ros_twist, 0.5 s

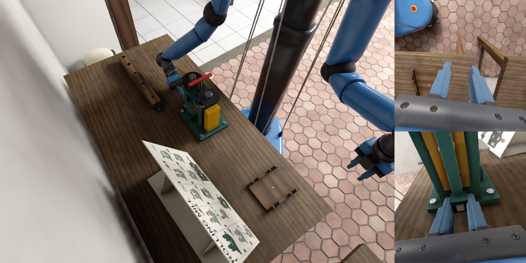R 346 -218 37, 28 92 -28, 96 -29 -1, 26. L 334 470 191, 0 0 -100, 42 91 0, 33. Base. Camera 862 278 880, -40 -35 -85, -64 77 -1

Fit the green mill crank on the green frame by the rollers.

right_twist: {linear: {x: -0.007, y: -0.019, z: 0.008}, angular: {x: 0.00, y: -0.01, z: 0.00}}
right_gripper: {position: 0.041}
left_twist: {linear: {x: 0.000, y: 0.000, z: 0.000}, angular: {x: 0.00, y: 0.00, z: 0.00}}
left_gripper: {position: 0.032}
cmd_vel: {linear: {x: 0.000, y: 0.000}, angular: {z: 0.000}}
